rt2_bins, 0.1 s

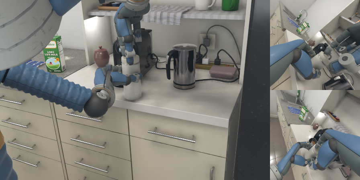R 813 -284 1122, -1 0 -100, 94 34 -1, 51, tips 26 22 198, 27 126 200, 11 70 119, -18 65 107. L 873 -277 1018, 78 -62 -14, -62 -78 0, 66, tips 26 -28 198, 37 -119 200, 7 -120 200, -21 -119 194. Camera -227 -475 1445, 90 15 -41, 13 -99 -6

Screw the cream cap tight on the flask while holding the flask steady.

0 133 129 128 128 128 128 170 128 128 128 128 128 128 128 128 128 128 128 128 128 128 128 128 128 128 169 128 128 128 128 128 128 128 128 128 128 128 128
